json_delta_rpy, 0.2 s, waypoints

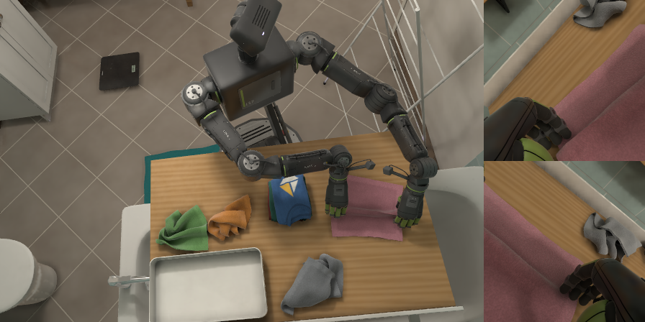R 550 92 873, 0 0 -100, 89 -46 0, 58, tips 15 10 124, 21 83 125, 4 84 125, -12 83 122, -28 86 109. L 674 259 873, -1 -1 -100, -78 63 0, 39, tips 15 -20 125, 21 -74 126, 4 -75 125, -12 -75 121, -28 -77 109. Base. Camera 805 -252 2248, -38 6 -92, 41 90 -11

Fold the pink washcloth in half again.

{"right": {"position": {"x": 0.3, "y": 0.1, "z": -6.8}, "thumb": {"thumb_x": 0.1, "thumb_y": 0.6, "thumb_z": 0.0}, "index": {"index_x": 0.0, "index_y": 0.2, "index_z": 0.0}, "middle": {"middle_x": 0.0, "middle_y": 0.2, "middle_z": 0.0}, "ring": {"ring_x": 0.0, "ring_y": 0.1, "ring_z": 0.0}, "little": {"little_x": 0.1, "little_y": -0.2, "little_z": 0.0}}, "left": {"position": {"x": -0.6, "y": -0.3, "z": -6.7}, "thumb": {"thumb_x": 0.1, "thumb_y": 0.4, "thumb_z": 0.1}, "index": {"index_x": -0.1, "index_y": -0.1, "index_z": 0.1}, "middle": {"middle_x": -0.1, "middle_y": 0.7, "middle_z": -0.5}, "ring": {"ring_x": 0.0, "ring_y": -0.6, "ring_z": 0.0}, "little": {"little_x": 0.1, "little_y": 0.2, "little_z": 0.0}}}
